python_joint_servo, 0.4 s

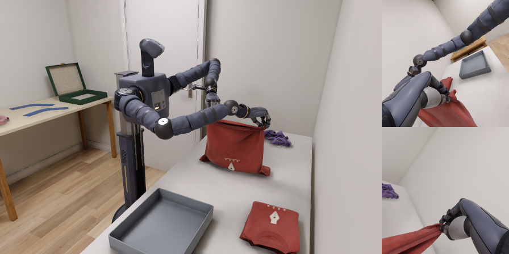R joints 77 21 -65 72 71 -35 1, 724 31 318, 38 39 -84, 58 60 55, 0, tips 15 38 125, 22 52 126, 3 50 127, -13 47 122, -28 49 109. L joints 125 51 -119 131 75 -20 36, 432 29 315, 17 -33 -93, -45 81 -38, 0, tips 13 -43 125, 20 -55 127, 4 -54 126, -13 -47 122, -28 -49 109. Torso joints 707. Base. Camera 939 -1148 742, -43 82 -36, 88 47 2
right.servo_j([1.352, 0.358, -1.133, 1.263, 1.231, -0.618, 0.025])
right.gripper.move(0.000)
right.move_thumb(0.015, 0.038, 0.125)
right.move_index(0.022, 0.052, 0.126)
right.move_middle(0.003, 0.050, 0.127)
right.move_ring(-0.013, 0.047, 0.122)
right.move_little(-0.028, 0.049, 0.109)
left.servo_j([2.185, 0.885, -2.081, 2.293, 1.310, -0.341, 0.632])
left.gripper.move(0.000)
left.move_thumb(0.013, -0.043, 0.125)
left.move_index(0.020, -0.055, 0.127)
left.move_middle(0.004, -0.054, 0.126)
left.move_ring(-0.013, -0.047, 0.122)
left.move_little(-0.028, -0.049, 0.109)
torso.move(0.707)
base.move(0.000, 0.000, 0.000)

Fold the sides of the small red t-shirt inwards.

right.servo_j([1.299, 0.429, -1.131, 1.262, 1.320, -0.646, -0.099])
right.move_thumb(0.019, 0.071, 0.109)
right.move_index(0.019, 0.030, 0.116)
right.move_middle(0.005, 0.039, 0.120)
left.servo_j([1.960, 0.723, -1.937, 2.271, 0.940, -0.522, 0.987])
left.move_thumb(0.019, -0.080, 0.108)
left.move_index(0.020, -0.033, 0.118)
left.move_middle(0.005, -0.042, 0.121)
left.move_little(-0.028, -0.050, 0.109)
